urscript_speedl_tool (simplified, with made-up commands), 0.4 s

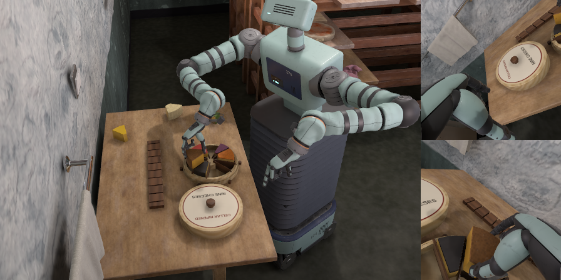R -79 989 1166, 10 95 -29, -95 0 -33, 38, tips 13 4 105, 13 71 105, 5 37 53. L 187 902 936, 0 100 0, 89 0 46, 55, tips 13 6 104, 13 -85 105, 6 -37 62. Base. Camera 1098, -1 62 78, 100 2 0

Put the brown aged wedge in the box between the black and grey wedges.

right: speedl(in_tool([-0.007, 0.000, 0.026, 0.00, 0.00, 0.00]), a=5)
right: rq_move(182)
right: set_thumb([0.000, 0.000, 0.000])
right: set_index([0.000, 0.000, 0.000])
right: set_middle([0.000, 0.000, 0.000])
left: speedl(in_tool([0.000, 0.000, 0.000, 0.00, 0.00, 0.00]), a=5)
left: rq_move(81)
left: set_thumb([0.000, 0.000, 0.000])
left: set_index([0.000, 0.000, 0.000])
left: set_middle([0.000, 0.000, 0.000])
set_base([0.000, 0.000, 0.000])
